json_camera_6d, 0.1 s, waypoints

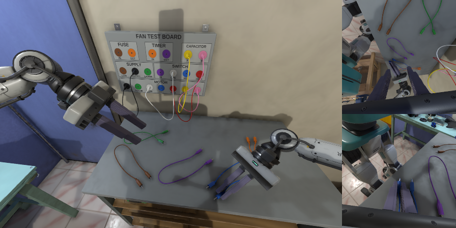R 178 273 431, -63 75 21, -45 -57 68, 11. L -97 54 372, 70 58 41, 9 -64 76, 49. Base. Head 0 40. Camera 503, 0 -77 -64
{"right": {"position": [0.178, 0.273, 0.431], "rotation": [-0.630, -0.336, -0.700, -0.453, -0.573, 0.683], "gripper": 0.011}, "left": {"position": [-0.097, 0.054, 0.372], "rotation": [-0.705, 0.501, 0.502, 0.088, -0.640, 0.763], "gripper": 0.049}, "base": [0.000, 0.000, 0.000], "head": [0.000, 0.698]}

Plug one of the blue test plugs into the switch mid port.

{"right": {"position": [0.178, 0.265, 0.423], "rotation": [-0.634, -0.347, -0.691, -0.442, -0.570, 0.692], "gripper": 0.000}, "left": {"position": [-0.097, 0.054, 0.372], "rotation": [-0.705, 0.491, 0.512, 0.095, -0.649, 0.754], "gripper": 0.049}, "base": [0.000, 0.000, 0.001], "head": [0.011, 0.694]}
